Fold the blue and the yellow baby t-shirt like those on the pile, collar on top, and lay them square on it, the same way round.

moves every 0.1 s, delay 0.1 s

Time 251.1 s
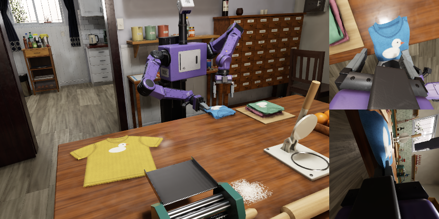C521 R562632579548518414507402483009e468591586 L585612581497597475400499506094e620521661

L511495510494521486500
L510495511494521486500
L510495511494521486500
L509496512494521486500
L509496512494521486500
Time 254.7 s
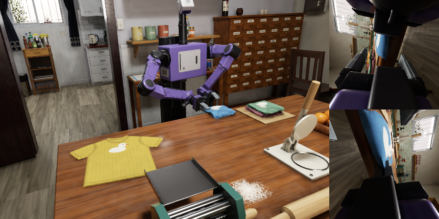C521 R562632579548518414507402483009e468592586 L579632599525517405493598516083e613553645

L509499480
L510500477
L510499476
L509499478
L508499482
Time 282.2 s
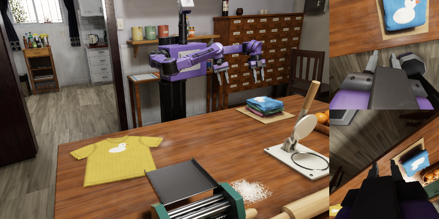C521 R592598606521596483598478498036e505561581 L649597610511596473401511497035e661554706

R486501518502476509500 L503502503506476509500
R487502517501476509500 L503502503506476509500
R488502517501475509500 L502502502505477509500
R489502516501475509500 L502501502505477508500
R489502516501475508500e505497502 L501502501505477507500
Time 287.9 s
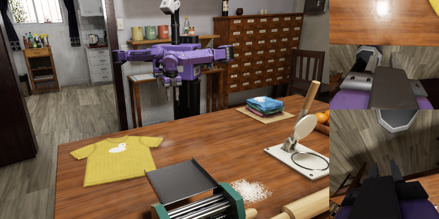C521 R491601616500600500598501522036e417553656 L506601546500600500402500478035e584546577

B539500500
B546500500
B552500500
B558500500
B563500500
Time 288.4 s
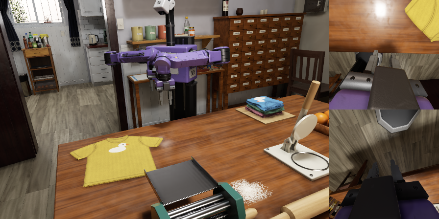C521 R480601599500600500598500522036e407553639 L496601529500600500402500478035e573546560

B568500500
B571500500
B574500500
B576500500
B577500500
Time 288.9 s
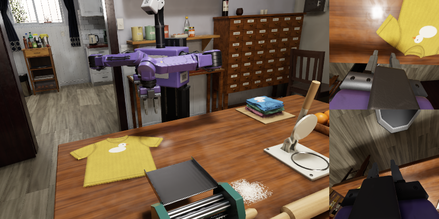C521 R464602573500600500598500522036e389553609 L480602503500600500402500478035e555546531

B577500500
B576500500
B575500500
B572500500
B569500500
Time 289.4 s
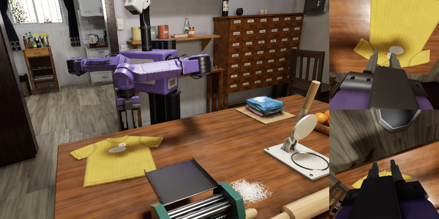C521 R444602539500600500598500522036e369553577 L459602469501600500402501478035e535546498

B564500500
B560500500
B554500500
B548500500
B541500500
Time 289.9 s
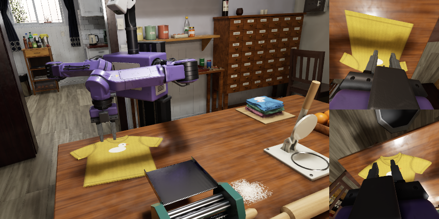C521 R426602511500600500598500522036e352553549 L442602441501600500402501478035e518546471

B534500500
B526500500
B518500500
B510500500
hold
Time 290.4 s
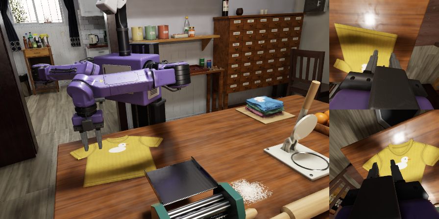C521 R416602495500600500598500522036e343553535 L432602425501600500402501478035e510546457

hold
hold
hold
hold
R501509497 L502509498
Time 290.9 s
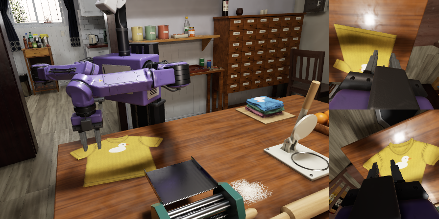C521 R416602495500600500598500522036e343553535 L432602425500600500402500478035e509546456

R503520495 L505520496
R505537493500499500500 L508537493500499500500
R506550490 L509550490e504522498
R505559491 L508559491e503525498
R505561493500499500500 L506561493500499501500e502528498
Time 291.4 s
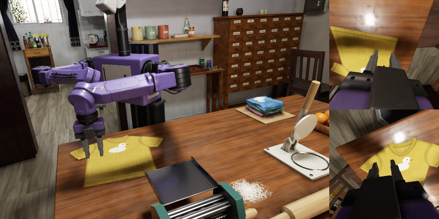C521 R417610493500600500597500522036e344557533 L434610423501600500403501478035e510550456

R503555497 L504555496
R502544499 L502544499
R500529500 L501529500
hold
hold
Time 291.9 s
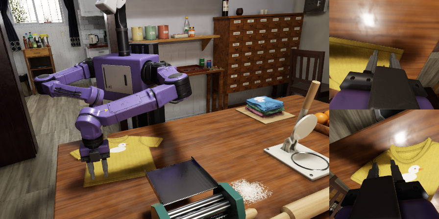C521 R418629491499600501597500523036e346568532 L435629421500600500403500477035e510558455

hold
hold
hold
R500502500 L500502500
R501504500500500499500 L500504500
R501506500 L500506500
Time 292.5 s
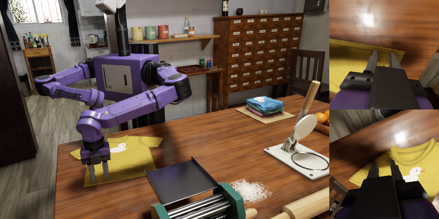C521 R418631491500600500597500523036e346569533 L435631421500600500403500477035e510558455

R501507500 L500507500
hold
hold
hold
R500501500
R500502500 L500502500
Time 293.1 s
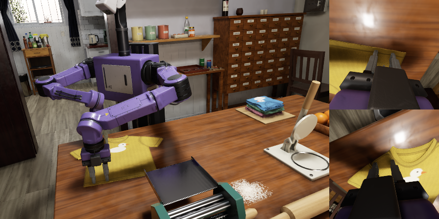C521 R419633491500600500597500523036e346570533 L435633421500600500403500477035e510559455

L500503500
hold
R500502500
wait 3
R500502500500500500490 L500503500500500500490
R500502500500500500490 L500503500500500500490
R500502500500500500490 L500503500500500500490
R499502500500500500490 L500503500500500499490
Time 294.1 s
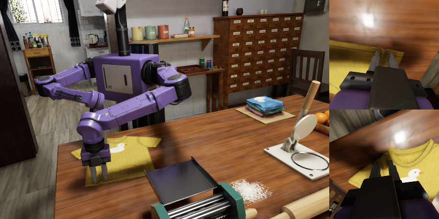C521 R419633491500600500597500523017e346570533 L435633421500600500403500477016e510559455

R499502500501500500492 L500503500500500499492
R499502500501500500492 L500503500500500500492
R499503500501500500495 L500503500501500500500
hold
R500502500 L500503500501500500495
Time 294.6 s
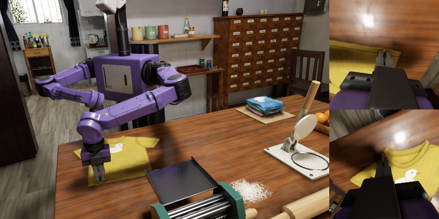C521 R419633491501600500597499523004e346570533 L435633421500600500403500477007e510559455

hold
hold
hold
L500504500
hold
L500503500
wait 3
R500497500500500501500 L500498500
R500491500 L501491501
R501480500500500502500 L501481501500500501500
R501470500499500502500 L502471501499500502500
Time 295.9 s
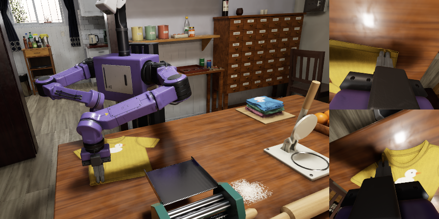C521 R419632491500600500597500523004e346570533 L435632421500600500403500477004e510559455

R502462501499500503500 L503462501499500503500
R503457501499500503500 L503457501499500503500e512486504
R503454502500500504500 L503454501498500503500e513485505
R504453502499500504500 L504453501497500503500e515487506
R504452502499500505500 L505452502497500503500e514487506
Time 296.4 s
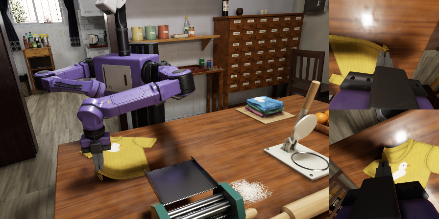C521 R419619491497600499597503523004e347561531 L436619421496600499403496477004e514554456

R505452502499500505500 L506452502496500503500
R506452502499500505500 L505451502496500503500
R506452502499500505500 L505452501496500504500
R505452501499500505500 L504452501496500504500
R503452501499500505500 L503453501496500504500
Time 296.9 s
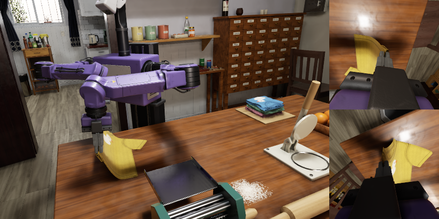C521 R421601492491600498597510523004e351548530 L438601422492599494403491477004e519548459

R500452501499500506500 L500453501495501504500e506488505
R497452501499500506500 L496452500495501505500e504490504
R493451501498501507500 L491450500494502506500
R488450501498501508500 L487449499494502507500
R484450501498501508500 L482450500494502507500
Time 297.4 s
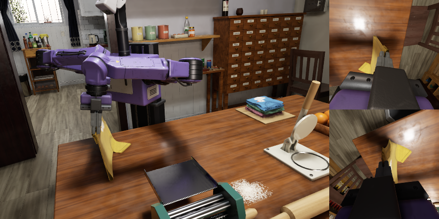C521 R421583492483599496596517523004e355535531 L438583422486598488404483479004e522543461

R481452501498501508500 L477452500494502507500
R478458501498502508500 L474458500494502507500
R477464501498502508500 L472465500494502507500
R475473502499502508500 L471473500494503507500e484494496
R474479502499503507500 L469479501495504506500
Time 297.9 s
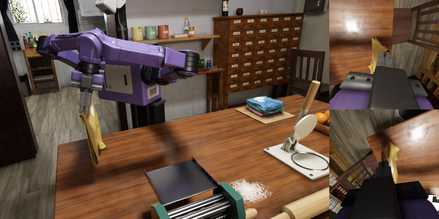C521 R414566492473596494594527521004e357521538 L430566422476595482405473483004e518537461

R472484503499504506500 L466484502496504505500
R470487504499504505500 L463487503496505505500
R467489505499504505500 L459489503496505505500
R465490506499504505500 L456490504496505505500
R462491507499504506500 L452491505497505505500e467496495
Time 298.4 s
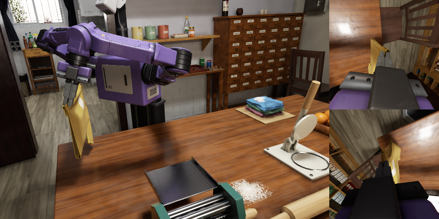C521 R404559493466594494592535516004e354515545 L417559423469592478407466490004e510535459

R461492508499504505500 L450493506497505505500e464497495
R460494508500504505500 L449494506497505504500e463500496
R462495508500503504500 L451496506497504504500
R467497507500503504500 L458497505497503504500
R475498505 L467498504
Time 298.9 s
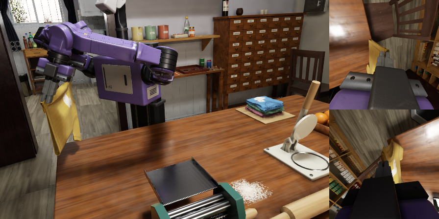C521 R389556496460591495591541511004e348512554 L399557425463590477408461497004e497533458

R484499504 L480499503498502502500
R492499502500501502500 L490500501
hold
L499500500
R500500500
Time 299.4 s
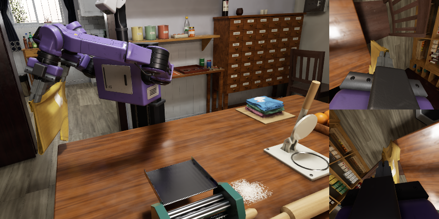C521 R383556498457590496590543510004e346511558 L390556426460588476409459500004e490533458

hold
hold
hold
hold
hold
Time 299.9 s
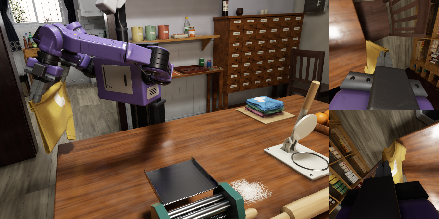C521 R383556498457590496590544510004e346511558 L390556426460588476409458500004e490533458

hold
L500500500
hold
hold
hold
